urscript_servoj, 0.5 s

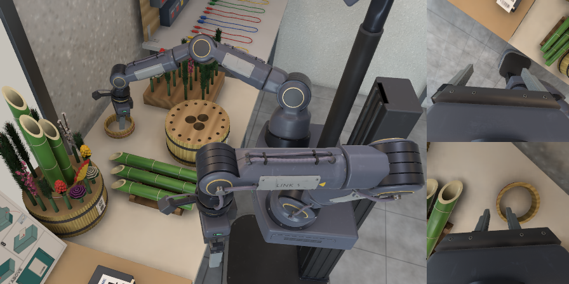R joints 12 73 20 41 -39 62 -20, 698 -233 85, 13 7 -99, 47 -88 0, 36. L joints -23 -15 -31 95 -28 92 5, 296 403 432, 3 1 -100, 26 -97 0, 110. Torso joints 526. Base. Camera 279 781 1142, 3 -67 -74, -100 -8 3
servoj([0.2065, 1.2660, 0.3485, 0.7170, -0.6732, 1.0903, -0.3409]) # right
rq_move(172) # right
servoj([-0.4077, -0.2598, -0.5448, 1.6599, -0.4855, 1.6136, 0.0829]) # left
rq_move(0) # left
set_torso([0.526])
set_base([0.000, 0.000, 0.0000])

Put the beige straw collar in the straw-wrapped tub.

servoj([0.2132, 1.2961, 0.3424, 0.7102, -0.6770, 1.0590, -0.3472]) # right
servoj([-0.4074, -0.2602, -0.5448, 1.6585, -0.4859, 1.6153, 0.0820]) # left
